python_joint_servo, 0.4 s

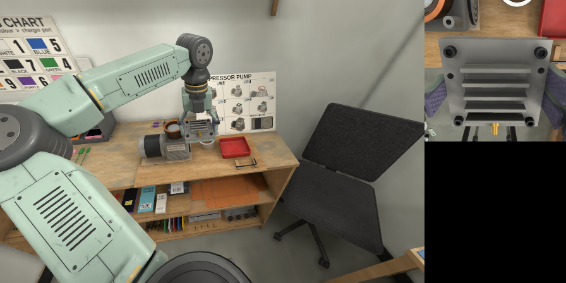R joints -50 113 75 104 64 98 -56, 676 -57 207, 1 1 -100, -4 -100 -1, 96. Torso joints 619. Base. Head -11 42. Camera 238 -17 555, 72 -14 -67, -20 -98 0
arm.servo_j([-0.869, 1.978, 1.311, 1.809, 1.120, 1.709, -0.986])
arm.gripper.move(0.096)
torso.move(0.619)
base.move(0.000, 0.000, 0.000)
head.move(-0.198, 0.739)

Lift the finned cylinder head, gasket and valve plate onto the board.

arm.servo_j([-0.870, 1.899, 1.421, 1.962, 1.211, 1.579, -1.080])
arm.gripper.move(0.086)
